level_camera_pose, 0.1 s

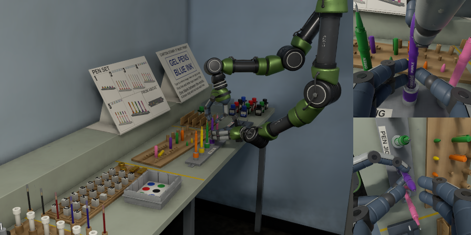R 163 555 1745, -24 96 11, -85 -26 45, 17, tips 0 -18 145, 12 16 147, -12 16 147. L 165 622 1739, -88 17 45, 45 0 89, 7, tips 0 12 145, 12 -13 147, -12 -11 147. Base. Camera 1545, 0 30 95, 100 0 0
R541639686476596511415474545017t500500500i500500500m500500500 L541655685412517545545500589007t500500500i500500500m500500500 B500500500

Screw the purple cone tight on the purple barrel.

R541639687467594496407467488017i500501500 L541655685412517545545500589000t500496499i500503499m500503499
